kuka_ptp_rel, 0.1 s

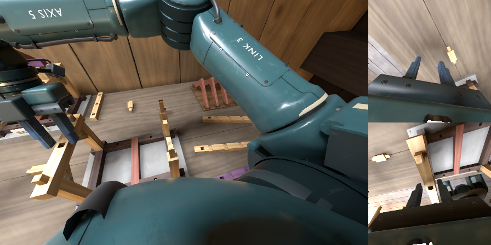R joints 114 -6 -99 71 -49 87 90, 376 127 193, -24 8 -97, -27 -96 -1, 38. L joints 77 70 -65 102 -91 103 61, 432 381 121, 0 0 -100, 50 -87 0, 44. Torso joints 283. Base. Head -30 48. Camera 98 -39 429, 58 -33 -74, -50 -87 0

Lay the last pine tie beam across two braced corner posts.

R: PTP_REL {A1 1.31, A2 -0.39, A3 0.85, A4 -1.59, A5 0.52, A6 2.05, A7 -0.72}
